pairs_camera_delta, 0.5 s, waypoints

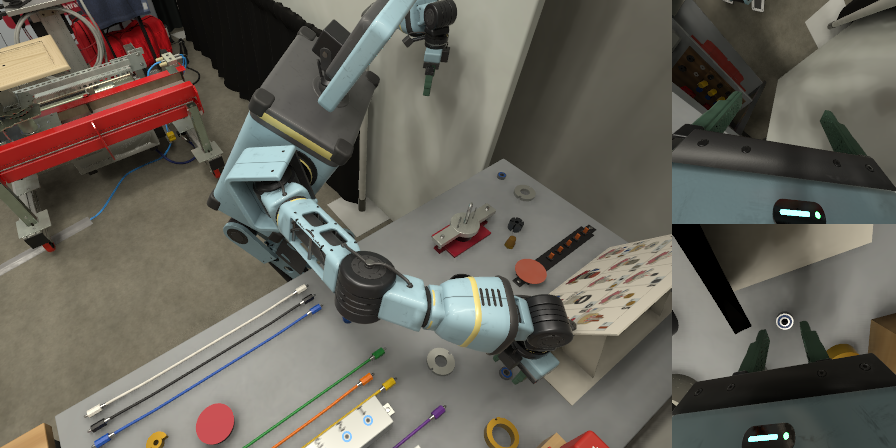R 359 298 833, 3 64 77, 49 66 -57, 44. L 300 -458 1290, 3 65 76, 27 -74 62, 110. Base. Camera 884, -4 -64 -77

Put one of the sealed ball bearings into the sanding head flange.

R: position x=+7 y=+17 z=+21 rotation rx=+0.0 ry=+0.0 rz=-0.2 | base forward=+0 left=+0 turn_left=+0.0
